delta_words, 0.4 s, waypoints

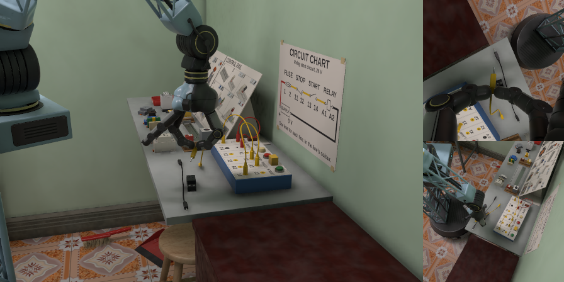R -45 411 1094, -3 100 -3, -96 -3 26, 3, tips 0 -16 158, 30 125 157, 0 11 160, -30 126 156. Camera 565, 0 34 94, 100 0 0

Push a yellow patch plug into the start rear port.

R right 89 down 13 away 14 tipaway 26 cw 9 tipright 12 close 3t500507496i500500500m500490494r500500500
